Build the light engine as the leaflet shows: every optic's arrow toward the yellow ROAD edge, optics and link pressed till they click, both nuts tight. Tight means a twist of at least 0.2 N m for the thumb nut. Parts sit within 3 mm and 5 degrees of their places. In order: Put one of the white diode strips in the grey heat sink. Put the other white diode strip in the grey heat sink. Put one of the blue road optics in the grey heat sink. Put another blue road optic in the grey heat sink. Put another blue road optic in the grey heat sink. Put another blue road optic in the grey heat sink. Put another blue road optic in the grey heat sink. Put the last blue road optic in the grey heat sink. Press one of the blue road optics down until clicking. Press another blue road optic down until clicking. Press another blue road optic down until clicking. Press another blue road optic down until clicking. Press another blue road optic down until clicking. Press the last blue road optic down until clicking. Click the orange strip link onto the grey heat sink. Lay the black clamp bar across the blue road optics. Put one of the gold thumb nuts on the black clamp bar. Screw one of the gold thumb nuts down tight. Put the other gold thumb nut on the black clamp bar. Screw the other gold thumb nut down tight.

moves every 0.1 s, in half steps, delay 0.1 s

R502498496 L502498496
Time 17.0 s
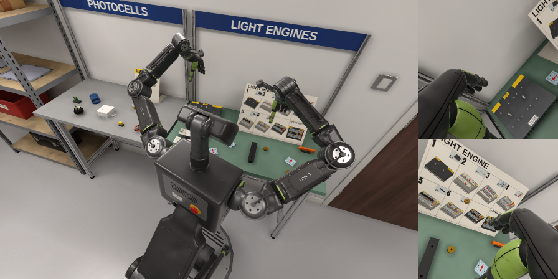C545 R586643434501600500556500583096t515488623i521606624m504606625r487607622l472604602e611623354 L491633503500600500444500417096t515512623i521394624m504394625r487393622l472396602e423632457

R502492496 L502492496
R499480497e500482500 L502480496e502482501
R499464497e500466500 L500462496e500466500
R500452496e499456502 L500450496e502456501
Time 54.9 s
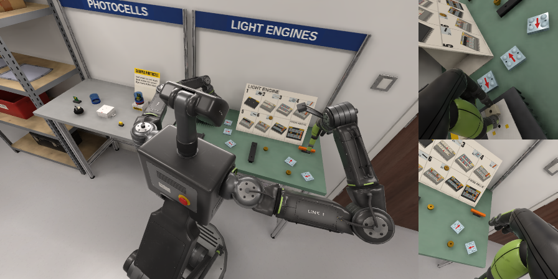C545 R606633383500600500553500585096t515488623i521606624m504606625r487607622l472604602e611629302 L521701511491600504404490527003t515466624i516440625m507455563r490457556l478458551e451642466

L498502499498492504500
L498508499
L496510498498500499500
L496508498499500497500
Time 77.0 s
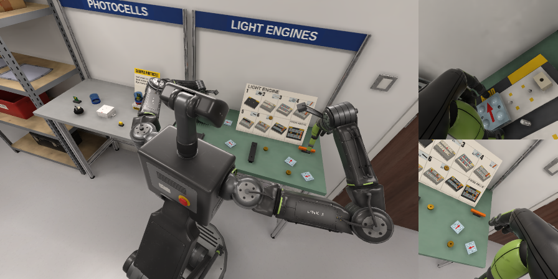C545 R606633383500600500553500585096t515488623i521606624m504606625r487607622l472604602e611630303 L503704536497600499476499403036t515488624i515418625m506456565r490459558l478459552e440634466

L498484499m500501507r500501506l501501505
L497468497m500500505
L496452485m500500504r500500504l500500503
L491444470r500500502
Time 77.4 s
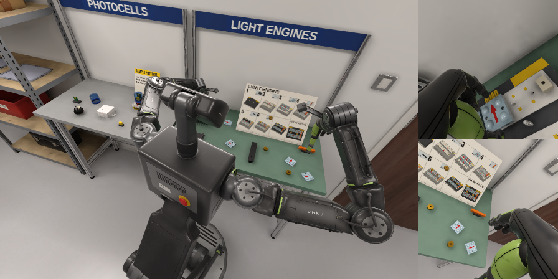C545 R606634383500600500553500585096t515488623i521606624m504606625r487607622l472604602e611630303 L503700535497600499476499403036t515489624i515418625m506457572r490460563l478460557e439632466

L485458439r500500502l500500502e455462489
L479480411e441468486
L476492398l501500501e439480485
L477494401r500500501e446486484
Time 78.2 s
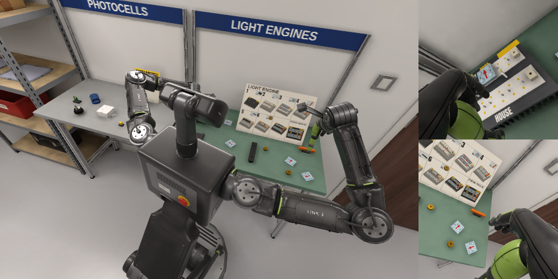C545 R606633383500600500553500585096t515488623i521606624m504606625r487607622l472604602e611629303 L496692505498600500476499403036t515489624i515418625m506457574r490460566l479461559e420623460

hold
hold
B500499499
B499494493
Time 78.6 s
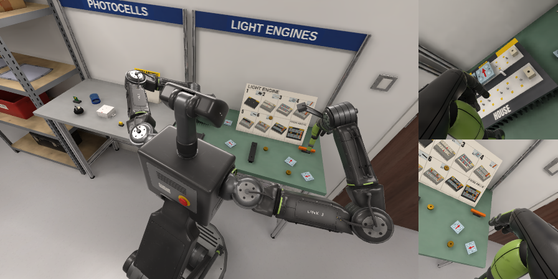C545 R606634383500600500553500585096t515488623i521606624m504606625r487607622l472604602e611629303 L496692504497600499476499403036t515489624i515418625m506457574r490460566l479461559e419623460

B497485482
B494474469
B491463457
B489455446
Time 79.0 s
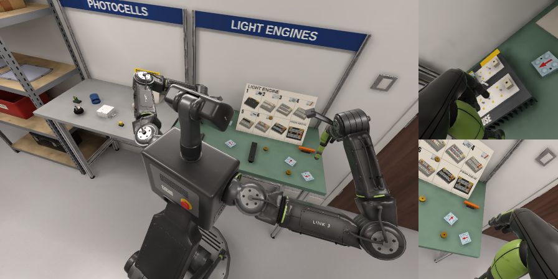C545 R613633370500600500559500581096t515488623i521606624m504606625r487607622l472604602e613630292 L512693498498600499470498405036t515489624i515418625m506457574r490460566l479461559e429623459

B487449439
B485444434
B485442431
B485443431
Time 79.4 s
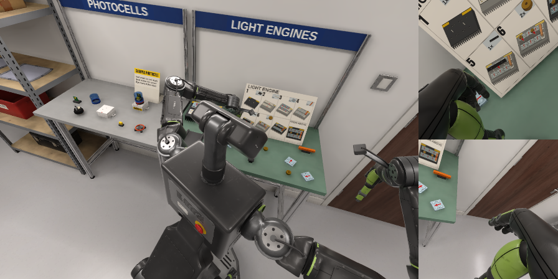C545 R633634319500600500575500566096t515488623i521606624m504606625r487607622l472604602e615630241 L562692467497600500450498414036t515489624i515418625m506457574r490460566l479461559e475623446

B485445434
B486449439
B489456447
B491464457
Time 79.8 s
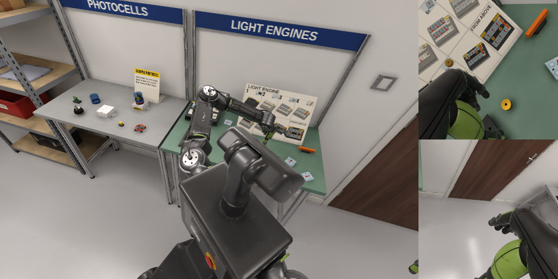C545 R640634278500600501585500553096t515488623i521606624m504606625r487607622l472604602e610630210 L594692436497600501436499423036t515489624i515418625m506457574r490460566l479461559e502623433

B494474468
B497484481
hold
hold
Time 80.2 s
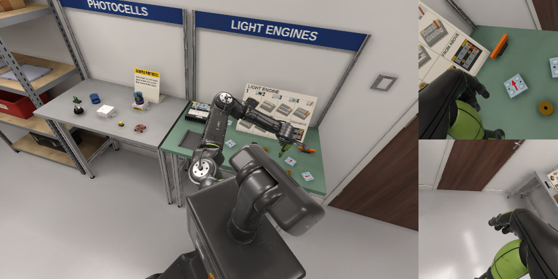C545 R641634259500600500589500546096t515488623i521606624m504606625r487607622l472604602e604629189 L608692420497600501430499429036t515489624i515418625m506457574r490460566l479461559e519623422

hold
hold
hold
hold
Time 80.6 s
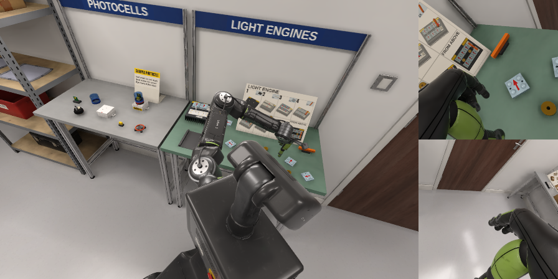C545 R640633260500600500589500546096t515488623i521606624m504606625r487607622l472604602e604629189 L608692421497600501430498429036t515489624i515418625m506457574r490460566l479461559e519623422

hold
hold
hold
L520514504t500503500i500497500
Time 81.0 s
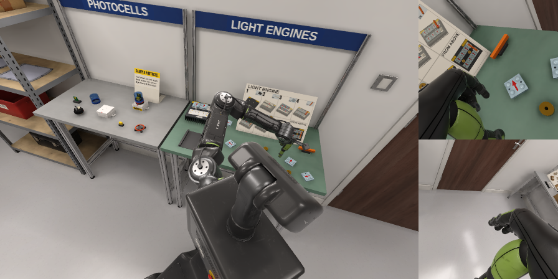C545 R641633260500600500589500546096t515488623i521606624m504606625r487607622l472604602e604629189 L608692421497600501430498429036t515489624i515418625m506457574r490460566l479461559e519623422

L544530508499502497500
L565544510499504497500i500497500
L574550514500504496500
L566546513500504496500
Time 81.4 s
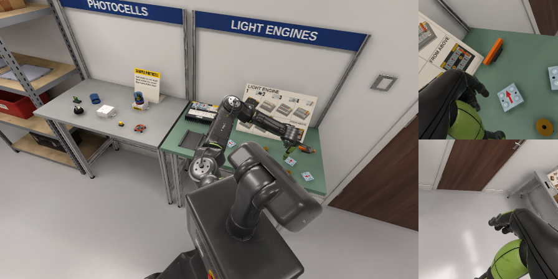C545 R641634260500600500589500546096t515488623i521606624m504606625r487607622l472604602e604629189 L622701423498600500428499430040t515491624i515415625m506457574r490460566l479461559e532628419

L548532510e549520482
L524516506
L506502502
hold
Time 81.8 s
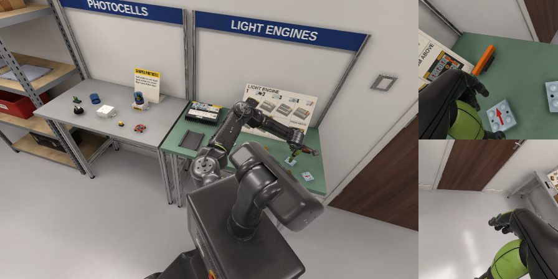C545 R641634260500600500589500546096t515488623i521606624m504606625r487607622l472604602e604629189 L629706424499600500427499431040t515491624i515415625m506457574r490460566l479461559e538630417

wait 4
L497498501
hold
hold
hold
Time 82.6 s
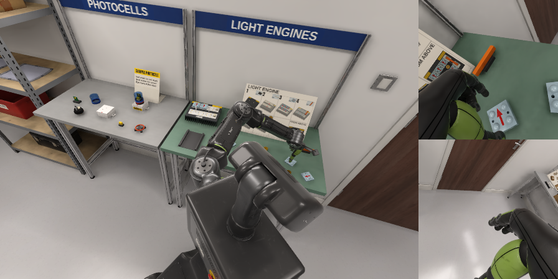C545 R641633260500600500589500546096t515488623i521606624m504606625r487607622l472604602e604629189 L629706425500600500428500431040t515491624i515415625m506457574r490460566l479461559e538631417

L498514499501500498500
L501530498502502496500
L500538500
L497536501501500498500
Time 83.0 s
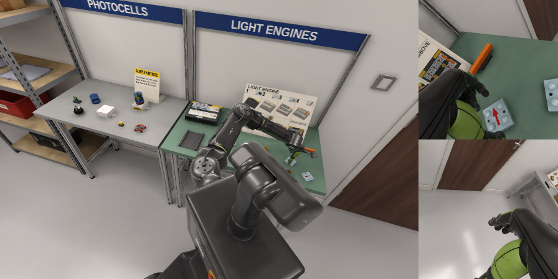C545 R641634260500600500589500546096t515488623i521606624m504606625r487607622l472604602e604629189 L629711424501600501427501432040t515491624i515415625m506457574r490460566l479461559e539633417

L498530499
L498520499
L498510499
hold
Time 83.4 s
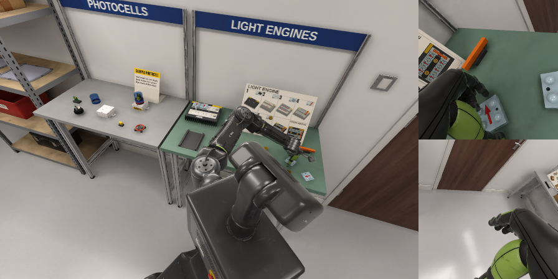C545 R641633260500600500589500546096t515488623i521606624m504606625r487607622l472604602e604629189 L629716425502600501427502432041t514492624i515415625m506457574r490460566l479461559e540636417

Lt501500500
hold
hold
L496500500499500502500
L496498500498500504500t501495500i500505500
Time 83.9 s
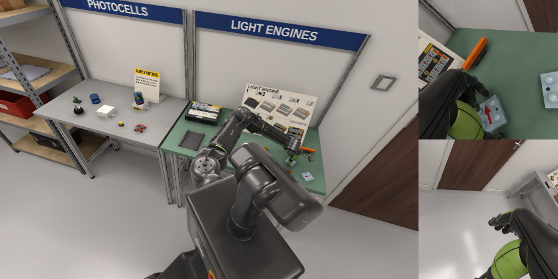C545 R641634260500600500589500546096t515488623i521606624m504606625r487607622l472604602e604629189 L629716424501600500427501432040t514492624i515415625m506457574r490460566l479461559e540637417

Li500505500
hold
Lt500496500i501505500
Li501505500
Lt500497500i500505500
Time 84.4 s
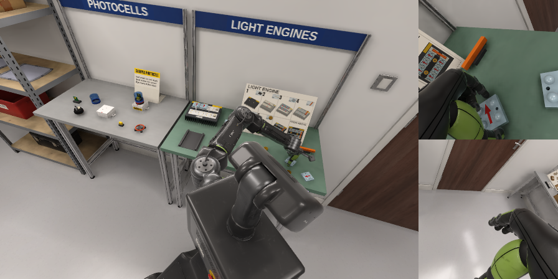C545 R641634260500600500589500546096t515488623i521606624m504606625r487607622l472604602e604629189 L629716424500600500427500432033t515486624i515419625m506457574r490460566l479461559e540636416

L498500499498500499500t500496500i500505500
Li500505500
Lt500499500i500502500
Lt500495499i501507499m500500498r500500499l500500499
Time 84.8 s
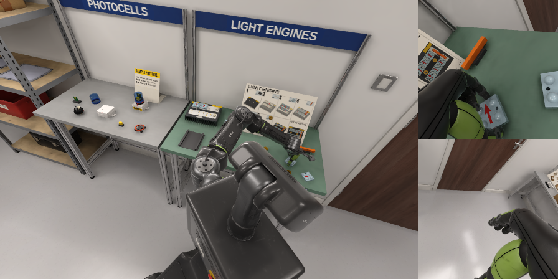C545 R641633260500600500589500546096t515488623i521606624m504606625r487607622l472604602e604629189 L629716424500600499427500432030t515484624i515422625m506457574r490460566l479461559e540636417

Lt501490499i502511499m500500497r500500497l500500497
Lm500500497
Lt501489499i501512499m500500497r500500497
Li501512498m500500497r500500497l501499498
L498498499m500500497l501499498
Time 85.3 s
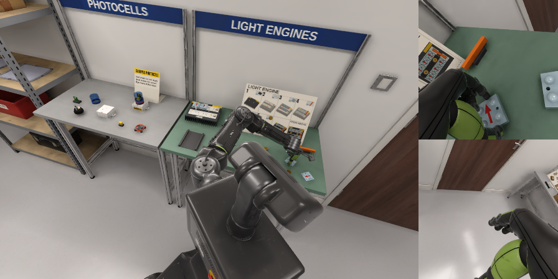C545 R641633260500600500589500546096t515488623i521606624m504606625r487607622l472604602e604629189 L629716424500600499427500432028t515483624i515423626m506457570r490460562l479460556e540636417

L497486501m500500497r500500497l501499498e503486497
L497470501m500500497r500500497l500500498
L493448501
L481434503t501488498m500500497r500499497l500500498
